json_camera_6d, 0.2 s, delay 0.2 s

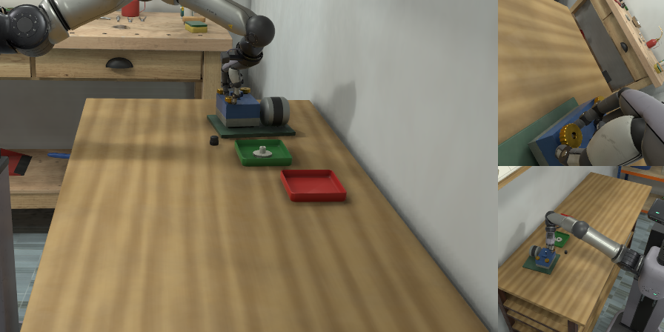R -43 -163 1793, -4 93 35, -49 -33 81, 14, tips 14 21 104, 13 58 105, 6 38 53, -8 36 47. Base. Camera 549, 4 -94 -34
{"arm": {"position": [-0.043, -0.163, 1.793], "rotation": [-0.872, 0.138, -0.470, -0.488, -0.327, 0.809], "gripper": 0.014, "thumb": [0.014, 0.021, 0.104], "index": [0.013, 0.058, 0.105], "middle": [0.006, 0.038, 0.053], "ring": [-0.008, 0.036, 0.047]}, "base": [0.000, 0.000, 0.000]}

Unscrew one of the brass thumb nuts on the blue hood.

{"arm": {"position": [-0.044, -0.164, 1.791], "rotation": [-0.886, -0.193, 0.421, 0.462, -0.291, 0.838], "gripper": 0.017, "thumb": [0.013, 0.019, 0.104], "index": [0.013, 0.060, 0.105], "middle": [0.006, 0.037, 0.058], "ring": [-0.008, 0.034, 0.052]}, "base": [0.000, 0.000, 0.000]}
